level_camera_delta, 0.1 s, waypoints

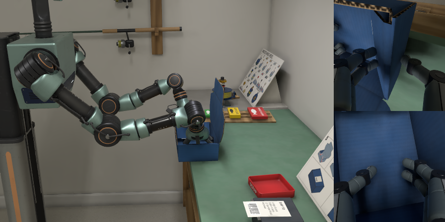R 121 641 1440, 13 83 54, 99 -10 -8, 42, tips 0 -30 145, 12 29 147, -12 28 147. L 101 623 1599, 30 87 -38, -2 40 91, 37, tips 0 27 145, 12 -28 146, -12 -26 146. Base. Camera 664, -1 31 95, 100 2 0

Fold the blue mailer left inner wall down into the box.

R498512500498499500506t500494501i500500500m500502501 L502504504502499500467t500473490i500520494m500521494 B500500500
